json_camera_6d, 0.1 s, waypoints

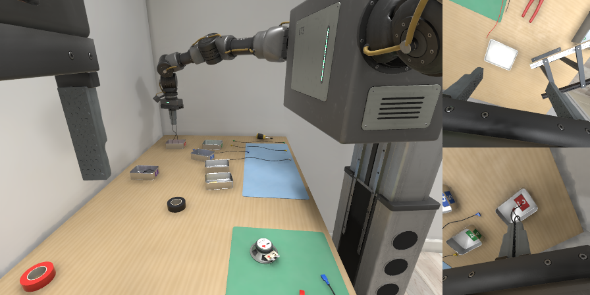R -247 -132 1177, 3 93 36, -88 -14 44, 2. L -103 36 130, 3 93 36, 3 36 -93, 110. Base. Camera 433, -3 -93 -36
{"right": {"position": [-0.247, -0.132, 1.177], "rotation": [-0.466, 0.334, -0.819, -0.884, -0.144, 0.444], "gripper": 0.002}, "left": {"position": [-0.103, 0.036, 0.130], "rotation": [0.999, -0.035, 0.017, 0.029, 0.362, -0.932], "gripper": 0.110}, "base": [0.000, 0.000, 0.000]}

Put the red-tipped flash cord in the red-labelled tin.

{"right": {"position": [-0.247, -0.106, 1.187], "rotation": [-0.692, 0.280, -0.665, -0.721, -0.230, 0.653], "gripper": 0.003}, "left": {"position": [-0.103, 0.037, 0.130], "rotation": [0.999, -0.035, 0.017, 0.029, 0.362, -0.932], "gripper": 0.110}, "base": [0.000, 0.000, -0.001]}
